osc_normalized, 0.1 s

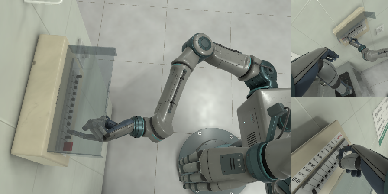R 698 -16 1412, 72 -59 35, 60 79 11, 0, tips 33 78 94, 30 110 116, 5 29 74, -8 26 69, -19 29 64. L 404 155 1572, 0 0 -100, -100 0 0, 93, tips 15 10 122, 21 -103 119, 4 -105 123, -13 -106 119, -28 -102 98. Camera 546 214 2183, -2 -34 -94, -100 5 1

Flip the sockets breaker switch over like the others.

[-0.003, 0.001, 0.037, 0.000, 0.000, 0.000, 1.00, 0.000, 0.000, 0.000, 0.000, 0.000, 0.000, 0.000, 0.000, 0.000, 0.000, 0.000, 0.000, 0.000, 0.000, 0.000, 0.000, 0.000, 0.000, 0.000, 0.000, 0.000, -1.00, 0.000, 0.000, 0.000, 0.000, 0.000, 0.000, 0.000, 0.000, 0.000, 0.000, 0.000, 0.000, 0.000, 0.000, 0.000]
